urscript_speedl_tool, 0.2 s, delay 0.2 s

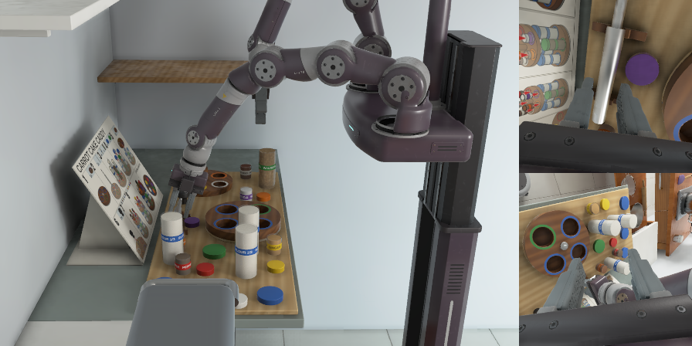R 10 481 1625, 1 71 -71, 2 -71 -71, 56. L -211 730 1532, -30 96 -1, 96 30 2, 32. Base. Camera 798, 0 37 93, 100 -1 0

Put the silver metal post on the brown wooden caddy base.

speedl(in_tool([0.000, 0.000, 0.000, 0.00, 0.00, 0.00]), a=5) # right
rq_move(103) # right
speedl(in_tool([-0.001, 0.000, 0.046, 0.00, 0.00, 0.00]), a=5) # left
rq_move(167) # left
set_base([0.000, 0.000, 0.00])
